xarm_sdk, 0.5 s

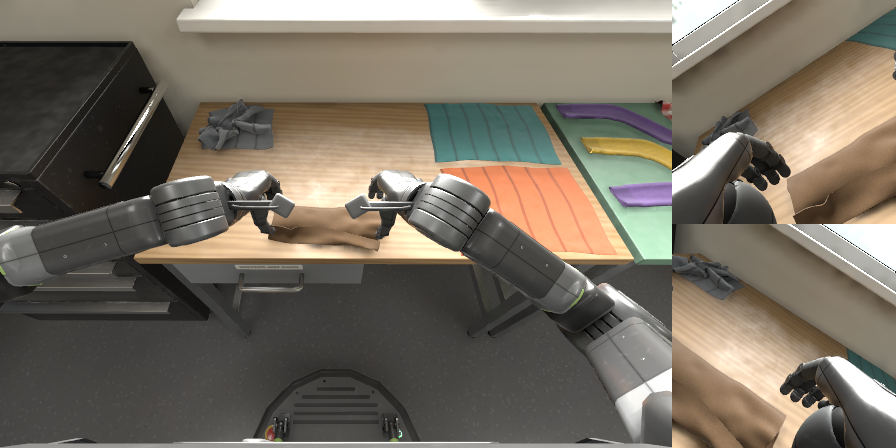R 433 -78 882, 13 17 -98, 99 5 14, 70, tips 15 4 124, 21 89 125, 4 89 125, -12 90 122, -28 90 109. L 434 120 879, 12 -15 -98, -99 5 -13, 51, tips 15 -13 125, 21 -79 125, 4 -80 125, -13 -80 122, -27 -79 111. Base. Head 0 52. Camera 100 1 1336, 56 0 -83, 0 -100 0
right.set_servo_cartesian([433.0, -78.3, 881.6, 172.0, -9.1, 94.0])
right.set_gripper_position(622)
right.move_thumb(14.8, 3.9, 124.4)
right.move_index(20.8, 89.0, 125.4)
right.move_middle(4.0, 89.2, 125.1)
right.move_ring(-12.4, 89.8, 121.5)
right.move_little(-27.6, 89.7, 109.1)
left.set_servo_cartesian([433.9, 120.4, 879.1, -172.7, -8.4, -94.0])
left.set_gripper_position(456)
left.move_thumb(14.9, -13.1, 124.5)
left.move_index(21.2, -79.3, 125.5)
left.move_middle(4.1, -79.9, 125.2)
left.move_ring(-12.6, -80.3, 121.8)
left.move_little(-27.0, -79.4, 110.8)
base.move(0.0, 0.0, 0.0)
head.move(0.0, 51.9)

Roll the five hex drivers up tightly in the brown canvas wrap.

right.set_servo_cartesian([433.2, -78.4, 881.9, 172.0, -9.1, 93.9])
right.move_thumb(14.8, 4.0, 124.4)
right.move_index(20.8, 89.2, 125.3)
right.move_ring(-12.4, 90.2, 121.4)
right.move_little(-28.0, 91.6, 108.3)
left.set_servo_cartesian([435.1, 115.9, 863.4, -178.5, -5.6, -91.8])
left.set_gripper_position(325)
left.move_thumb(15.2, -21.6, 123.8)
left.move_index(21.2, -74.1, 125.0)
left.move_middle(4.1, -76.4, 125.1)
left.move_ring(-12.6, -77.2, 121.8)
left.move_little(-27.5, -78.5, 109.6)
base.move(-0.1, 0.0, 0.0)
head.move(-0.1, 51.9)
